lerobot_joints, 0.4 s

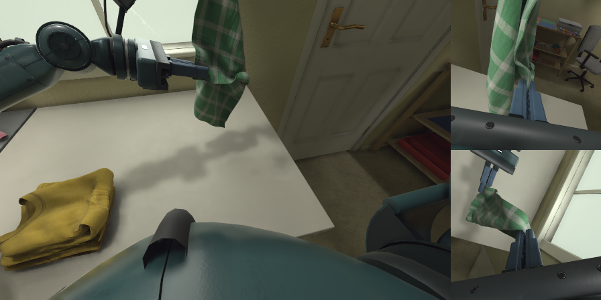R joints 126 24 -72 59 -75 102 -89, 519 -119 1284, 38 37 -85, 60 60 53, 2. L joints 86 37 -75 105 117 -34 -27, 469 -56 1064, 13 -94 -30, -99 -14 0, 2. Torso joints 298. Base. Head -14 48. Camera 106 -19 1223, 64 -16 -75, -24 -97 0
{"right_j1.pos": 126.1, "right_j2.pos": 24.4, "right_j3.pos": -71.8, "right_j4.pos": 59.1, "right_j5.pos": -74.5, "right_j6.pos": 101.6, "right_j7.pos": -88.7, "right_grip.pos": 2, "left_j1.pos": 86.2, "left_j2.pos": 37.4, "left_j3.pos": -75.4, "left_j4.pos": 104.6, "left_j5.pos": 116.6, "left_j6.pos": -33.8, "left_j7.pos": -27.3, "left_grip.pos": 2, "t1.pos": 297.9, "forward.pos": 0.0, "left.pos": 0.0, "turn_left.pos": 0.0, "pan.pos": -13.8, "tilt.pos": 48.5}

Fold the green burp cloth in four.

{"right_j1.pos": 126.1, "right_j2.pos": 25.1, "right_j3.pos": -73.9, "right_j4.pos": 60.8, "right_j5.pos": -77.6, "right_j6.pos": 100.1, "right_j7.pos": -82.0, "right_grip.pos": 0, "left_j1.pos": 93.7, "left_j2.pos": 36.7, "left_j3.pos": -74.3, "left_j4.pos": 97.6, "left_j5.pos": 118.2, "left_j6.pos": -50.7, "left_j7.pos": -31.2, "left_grip.pos": 0, "t1.pos": 297.9, "forward.pos": -0.3, "left.pos": 0.2, "turn_left.pos": 0.0, "pan.pos": -13.8, "tilt.pos": 48.5}
